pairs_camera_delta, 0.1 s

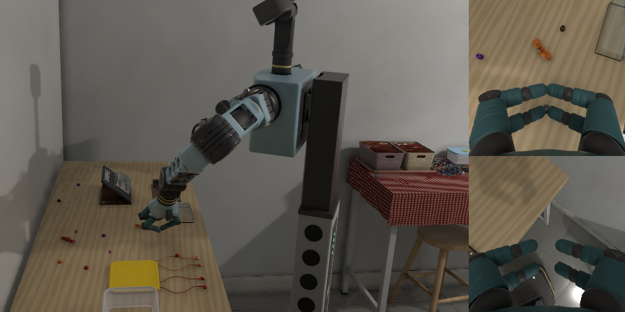R -113 -4 2370, -37 77 52, 66 -18 73, 21, tips 19 -19 109, 19 18 109, -19 18 109, -19 -18 109. L -236 215 1768, -30 68 67, 87 -9 48, 0, tips 19 7 108, 19 -7 108, -19 -10 109, -19 9 109. Base. Camera 765, 6 -96 -29

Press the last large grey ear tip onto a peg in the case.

R: position x=+0 y=+0 z=+0 thumb thumb_x=+0 thumb_y=+0 thumb_z=+0 index index_x=+0 index_y=+0 index_z=+0 middle middle_x=+0 middle_y=+0 middle_z=+0 ring ring_x=+0 ring_y=-1 ring_z=+0 | L: position x=-6 y=-22 z=+60 rotation rx=+0.7 ry=-3.3 rz=-1.0 grip=+1 thumb thumb_x=+0 thumb_y=-1 thumb_z=-1 index index_x=+0 index_y=+1 index_z=-1 middle middle_x=+0 middle_y=+2 middle_z=-2 ring ring_x=+0 ring_y=-2 ring_z=-2
